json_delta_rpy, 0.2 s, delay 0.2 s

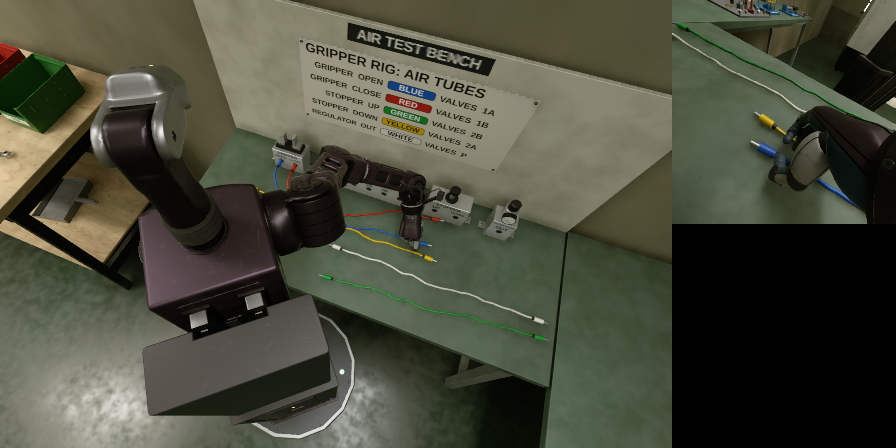R 148 -507 21, -13 -32 -94, -82 57 -8, 8, tips 15 25 90, 15 55 91, 5 37 62, -8 34 55, -18 33 50. Base. Camera -220 -101 1046, 44 -16 -89, -33 -95 1

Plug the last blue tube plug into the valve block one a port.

{"arm": {"position": {"x": 0.4, "y": 0.2, "z": -4.2}, "grip": 0.11}}
